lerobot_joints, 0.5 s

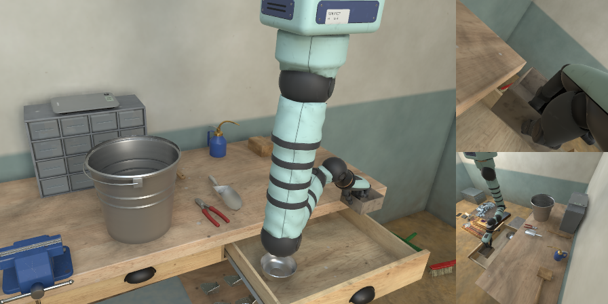R joints 54 -13 120 34 -55 -13, 165 -387 943, 4 -22 -97, 21 -95 23, 0, tips 15 41 124, 21 54 125, 5 51 125, -12 43 55, -28 40 51. Torso joints 393. Base. Camera -627 489 1646, 81 -40 -44, -43 -90 4
{"j1.pos": 53.9, "j2.pos": -13.0, "j3.pos": 120.1, "j4.pos": 33.5, "j5.pos": -54.9, "j6.pos": -12.9, "grip.pos": 0, "thumb_x.pos": 15.2, "thumb_y.pos": 41.3, "thumb_z.pos": 123.6, "index_x.pos": 21.0, "index_y.pos": 53.9, "index_z.pos": 125.0, "middle_x.pos": 5.0, "middle_y.pos": 50.8, "middle_z.pos": 125.4, "ring_x.pos": -11.8, "ring_y.pos": 42.9, "ring_z.pos": 55.3, "little_x.pos": -27.8, "little_y.pos": 40.4, "little_z.pos": 50.6, "t1.pos": 393.1, "forward.pos": 0.0, "left.pos": 0.0, "turn_left.pos": 0.0}

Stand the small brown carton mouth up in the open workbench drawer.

{"j1.pos": 55.5, "j2.pos": -16.9, "j3.pos": 113.6, "j4.pos": 29.4, "j5.pos": -45.8, "j6.pos": -4.9, "grip.pos": 0, "thumb_x.pos": 20.9, "thumb_y.pos": 79.5, "thumb_z.pos": 100.2, "index_x.pos": 19.0, "index_y.pos": 31.0, "index_z.pos": 113.0, "middle_x.pos": 5.0, "middle_y.pos": 29.8, "middle_z.pos": 111.8, "ring_x.pos": -11.6, "ring_y.pos": 42.1, "ring_z.pos": 55.8, "little_x.pos": -27.6, "little_y.pos": 40.5, "little_z.pos": 50.7, "t1.pos": 393.1, "forward.pos": 0.0, "left.pos": 0.0, "turn_left.pos": 0.0}
